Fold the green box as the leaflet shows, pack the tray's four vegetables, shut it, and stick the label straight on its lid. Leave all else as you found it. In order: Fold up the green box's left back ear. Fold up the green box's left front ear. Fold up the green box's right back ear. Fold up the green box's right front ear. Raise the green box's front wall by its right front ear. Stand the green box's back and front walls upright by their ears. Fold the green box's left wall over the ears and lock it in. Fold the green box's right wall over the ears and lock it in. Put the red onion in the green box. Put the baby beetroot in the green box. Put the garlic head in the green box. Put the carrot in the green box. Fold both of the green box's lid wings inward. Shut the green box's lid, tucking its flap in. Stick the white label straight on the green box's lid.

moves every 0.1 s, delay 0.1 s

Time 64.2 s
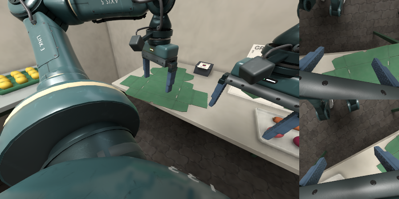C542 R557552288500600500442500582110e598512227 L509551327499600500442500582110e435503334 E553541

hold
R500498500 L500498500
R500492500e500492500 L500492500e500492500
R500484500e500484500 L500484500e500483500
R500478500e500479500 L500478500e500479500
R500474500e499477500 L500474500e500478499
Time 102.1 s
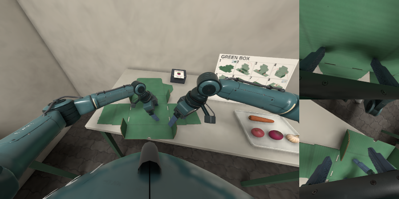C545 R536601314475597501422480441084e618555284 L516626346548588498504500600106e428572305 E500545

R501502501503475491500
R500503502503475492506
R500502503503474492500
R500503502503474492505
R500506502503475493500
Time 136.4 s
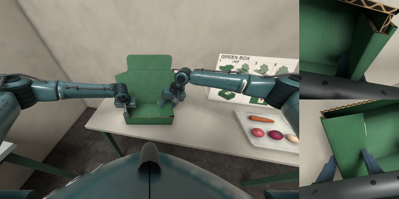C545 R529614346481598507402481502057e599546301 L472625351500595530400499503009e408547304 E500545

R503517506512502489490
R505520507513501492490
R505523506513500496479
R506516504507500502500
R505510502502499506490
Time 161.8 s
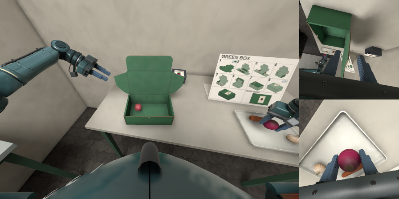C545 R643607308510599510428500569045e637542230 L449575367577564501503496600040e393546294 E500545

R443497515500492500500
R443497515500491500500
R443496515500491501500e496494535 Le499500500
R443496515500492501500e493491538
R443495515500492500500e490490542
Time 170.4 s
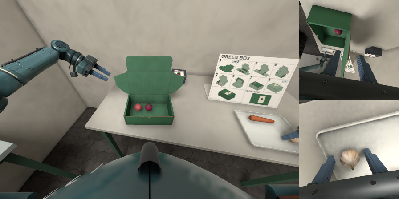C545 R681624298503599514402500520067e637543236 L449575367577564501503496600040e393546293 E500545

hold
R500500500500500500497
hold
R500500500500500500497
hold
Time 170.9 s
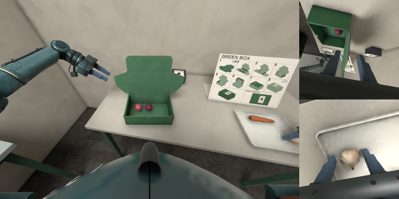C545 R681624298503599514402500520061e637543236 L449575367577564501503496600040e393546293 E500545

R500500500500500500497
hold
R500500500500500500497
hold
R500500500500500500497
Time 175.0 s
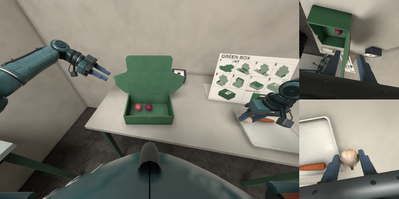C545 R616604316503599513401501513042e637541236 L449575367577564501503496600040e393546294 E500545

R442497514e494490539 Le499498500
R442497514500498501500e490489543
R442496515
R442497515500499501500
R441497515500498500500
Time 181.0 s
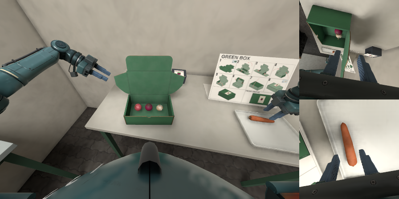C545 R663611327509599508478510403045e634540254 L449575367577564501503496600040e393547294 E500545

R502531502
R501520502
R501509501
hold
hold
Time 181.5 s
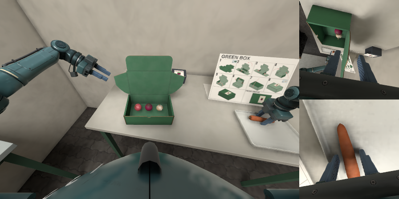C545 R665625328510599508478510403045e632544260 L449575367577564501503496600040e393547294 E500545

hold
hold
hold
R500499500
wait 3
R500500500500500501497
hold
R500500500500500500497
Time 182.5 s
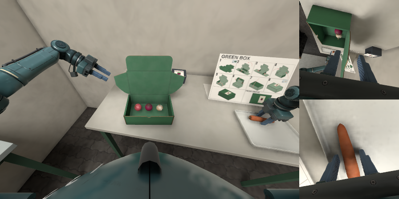C545 R665625328509599508478510403045e632544260 L449575367577564501503496600040e393547294 E500545

hold
R500500499500500500497
hold
R500500500500500500497
hold
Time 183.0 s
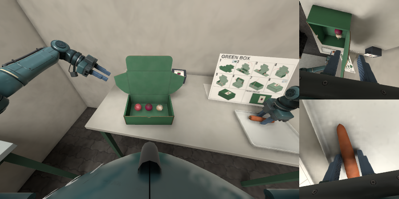C545 R665625328509599508478510403036e632544259 L449575367577564501503496600040e393547294 E500545

R500500500500500500497
hold
R500500500500500500497
hold
R500500500500500500497
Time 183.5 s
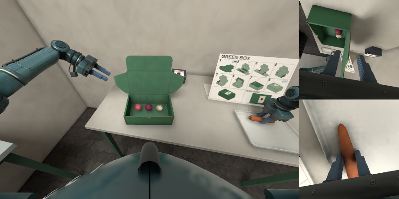C545 R665625328509599508478510403028e632544259 L449575367577564501503496600040e393547294 E500545

hold
R500500500500500500497
hold
R500489500
R500470500500500500497
R500466500
R500482500
hold
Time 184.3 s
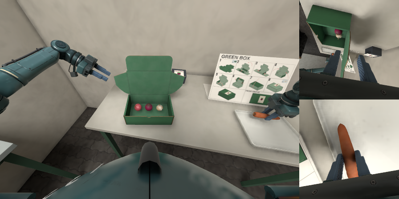C545 R665615328509599508478510403027e633542256 L449575367577564501503496600040e393547294 E500545

hold
hold
hold
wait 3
R478487501499499500500
R456476502499497500500
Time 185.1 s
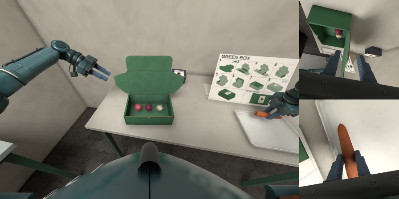C545 R665614328509599508478510403027e633541256 L449575367577564501503496600040e393547293 E500545

R447478502e503492490 Le500500501
R444489502499498500500
R442495502498498500500
R441496502499498500500
R440495501499498500500
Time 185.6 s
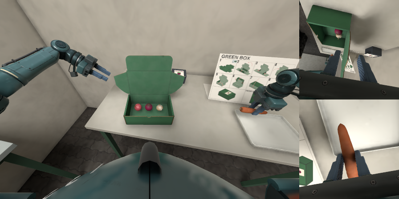C545 R636606330509599506482508402027e634538253 L449575367577564500503496600040e393547293 E500545

R441495502499498501500
R442496502499498501500e492492521
R441496503499498500500
R440496502499498500500
R441497502499498501500
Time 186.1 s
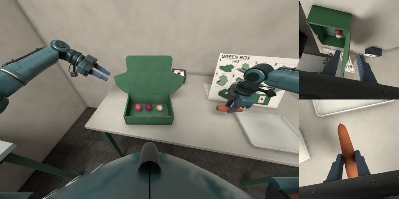C545 R607604331509599505485507401027e631535263 L449575367577564501503496600040e393547294 E500545

R442496502499498501500
R442495502e477493535
R441496502499498500500e473491536
R442496503499498500500e469493536
R441497503499498501500e466496535
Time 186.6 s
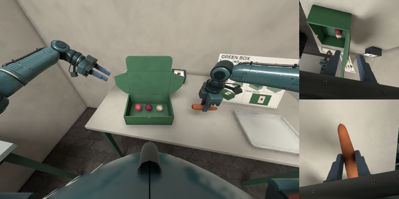C545 R571602333508600504489505401027e620532282 L449576367577564501503496600040e393547294 E500545

R441498503499498501500e463496533
R441499502499498501500e458497532
R440499502499498500500
R441499502499498500500
R442499503499498501500
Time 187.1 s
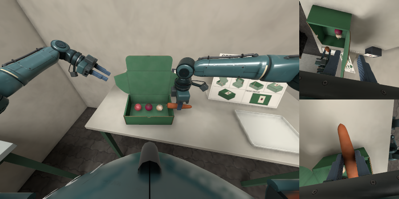C545 R538601335508600502493502400027e598531300 L449575367577564501503496600040e393547293 E500545

R440499503499498501500e449502519
R442503503499498500500e447502515
R451516502500498500500
R463531501500498501500
R481546501
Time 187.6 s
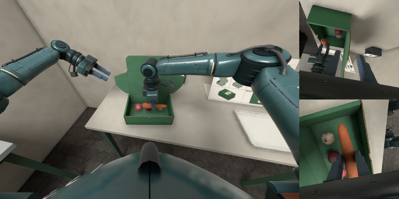C545 R509602337508600500496500400027e571534310 L449575367577564501503496600040e393547294 E500545

R497552501
R504541500e497520500
R504523501500500500513
R501509501
R501503500
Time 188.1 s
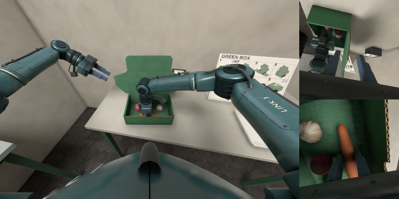C545 R503624338507600499497500400030e564545311 L449575367577564501503496600040e393547293 E500545

hold
hold
R500500500
hold
hold
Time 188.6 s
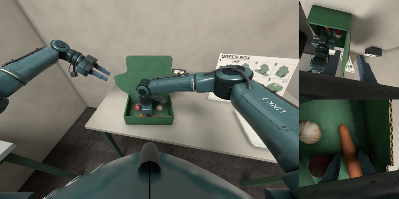C545 R503625338507600499497500400040e564546311 L449575367577564501503496600040e393547294 E500545

R498476500
R498451500
R503443501501500501500e512469499
R511448501500500503500e519470497
R528460503500500507500
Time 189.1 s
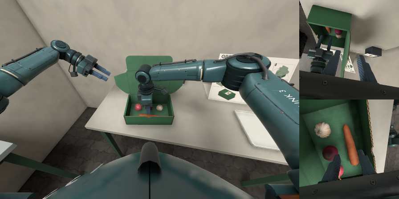C545 R504606338506600500497501400040e567537311 L449575367577564501503496600040e393547294 E500545

R543473505500499511500
R552479507500500514500
R554483506500500514503
R554484506500500513500e559504468
R552483508500499513500e549502467
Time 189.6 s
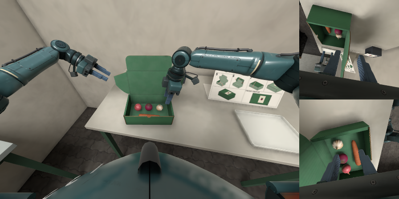C545 R528592340484599502497501400043e597533301 L449575367577564501503496600040e393547294 E500545

R547482515500499517500
R540482522500500521500
R530482530501500525500
R523482536501499528497
R520482539501499529500
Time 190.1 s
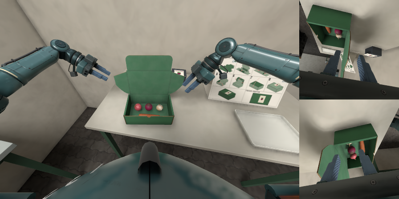C545 R551581352447585503498502400043e617538286 L449575367577564501503496600040e393547294 E500545

R518483536502500526500
R511490522502500516500e493508506
Re497501503
hold
hold
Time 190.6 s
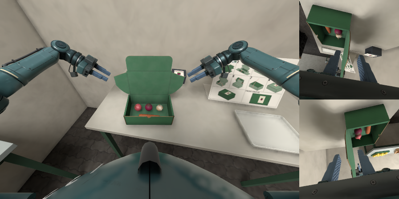C545 R558576364423564505497504400040e614545288 L449576367577564501503496600040e393547294 E500545

R501500500
hold
hold
hold
R488509502498500500497 L512509502498500501497
R477519504496500500493 L523519504496501501493
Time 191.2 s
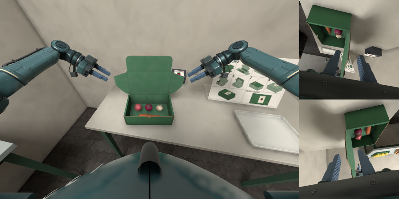C545 R558576364424564505497504400040e614545288 L449576367577564501503496600040e393547293 E500545

R472524504 L527524504497501500500
R474522502 L525522501
R485512500 L515512499
R495504499 L505504499
hold
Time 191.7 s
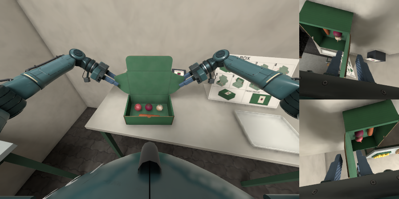C545 R546586365424564502497501400033e609550293 L461585368577564497504500600033e399552297 E500545

R500499500500500500467 L500500500500500500467
hold
hold
hold
hold
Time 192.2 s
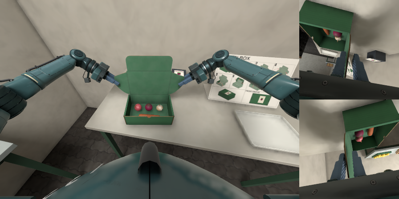C545 R546586365424564502497501400011e609550292 L461585368577564497504500600012e399552297 E500545

hold
hold
hold
R500501495500511500500e517495486 L500500496501489500500
R499501490501522500500 L500500491502478500500
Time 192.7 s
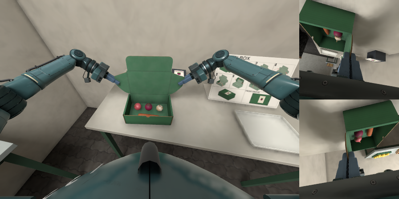C545 R546586365424564502497501400002e609550292 L461585368577564498504500600002e399552297 E500545

R498502486502525500500 L501500486502475500500e464495464
R498503487502525500500 L502500487502474500500e471489469
R497503488501525500500 L503500489502475500500
R497504489501525500500 L504501490502475500500
R496504490500523500500 L504501491501477499500
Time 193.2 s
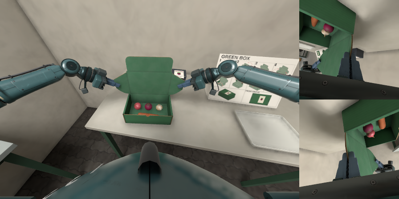C545 R544585360430563535458504409002e624545277 L462586363571563530464496593002e382549281 E500545

R496504491500520500500 L505500492501480499500
R495505492500519500500e500508498 L505500493501480499500e498499496
R494505492500521500500e498520501 L507501493501479499500e500511499
R494505493500522500500e494520507 L508501493501479499500e505520504
R492505494500523501500 L509502494501477498500
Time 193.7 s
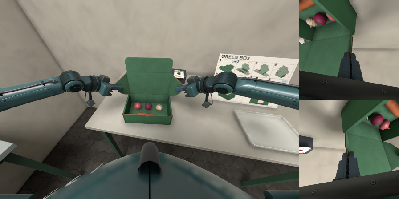C545 R541586354452559565422505437002e626546273 L465586357552560561426495567002e378548276 E500545

R491505495500524501500 L509502495501476498500
R491505495501525502500 L510501495501476498500
R490506495503525502500 L511502495503475497500
R490508494506523503500 L510505494507476497500
R491510493509522503500e466526523 L510507493510478496500
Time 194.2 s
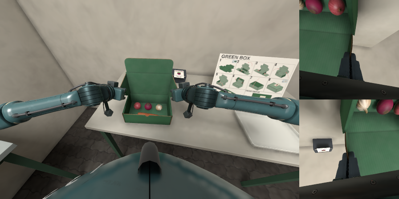C545 R535586350484554583402503479002e616556284 L470587353521554581404497527002e387560285 E500545

R491511492511522504500e463527521 L510508492511479495500
R492512492512519505500 L508510492513483495500
R496516491517511504500 L505513490518490497500e517524500
R500520490521503502500 L501517489522497500500e505520491
R501522490523501501500 L500519489523500501500e503521487
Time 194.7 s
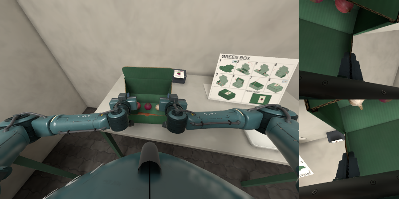C545 R531590346510533594401497512002e599571293 L474591349495534594400504494002e402576290 E500545

R501521492521501501500 L500518491521500501500e504519489
R501514495511501501500 L501511495512500501500
R501506498501501501500 L501503499
L501500501499500501500
hold
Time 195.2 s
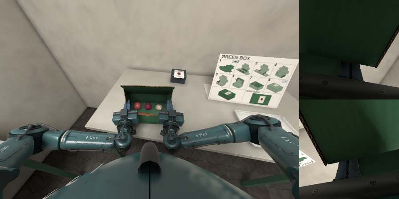C545 R531598342511499599401494511002e597579290 L474599344495500600400507495002e404584286 E500545

L501500501499500501522
hold
hold
hold
hold
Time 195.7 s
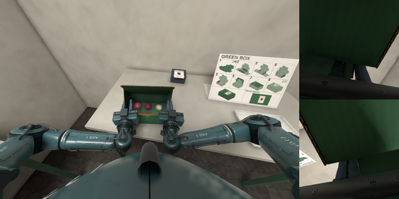C545 R531598342511499599401493511002e597579290 L474599344495500600400506495024e404584286 E500545

R501504500498500500500
L499500497500501501500
L496500482500506503500
L490500471499511504505
L481499482493519501500e452465475
L475497498487524498505e441444467
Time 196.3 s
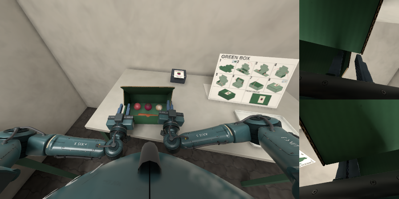C545 R531598342510499599401493510002e597579290 L471599336507503600400503507029e397581282 E500545

L475495504485525496500e447438461
L476494505485523496500e460445457
L478492507486518500500e473456463
L485489508488514504504
L492487509490513506500
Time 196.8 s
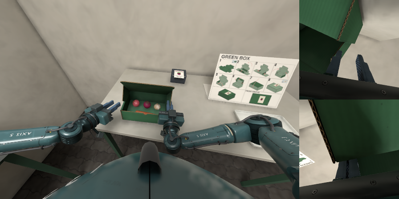C545 R530598342509499600401494509002e597579290 L460595339547527584412513545037e373553263 E500545

L494487508491512507504
L497489506493509505500
L500491505494506503500
L500493504495505503500
L500493504496505503500
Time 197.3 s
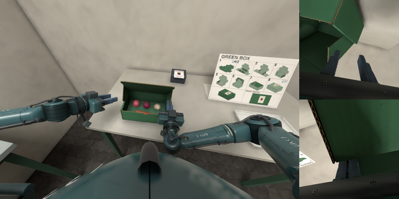C545 R530598342510499600401493509002e597579290 L458589342557542570420512558041e371541260 E500545

L501494504495506503500e504479508
L500493504495505503500e505476508
L499493504495505503500e506474508
L499493504496505503503e508472508
L499491505497505505500e508475507
